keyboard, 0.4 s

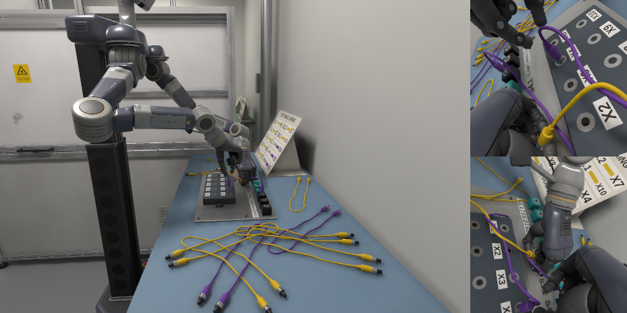R -28 301 903, 6 100 -1, 63 -3 78, 10, tips 15 30 125, 15 65 125, 6 43 74, -10 40 66, -21 39 59. L 24 396 998, 0 100 0, -20 0 98, 1, tips 18 -35 106, 19 -57 108, 7 -43 69, -10 -40 61, -21 -40 55. Base. Camera 405, 0 26 96, 100 1 0

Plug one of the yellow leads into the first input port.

R> x1 L> r13 x1 index 1 1 -1 middle 0 0 -5 ring 0 -1 -3 little -1 -1 -4
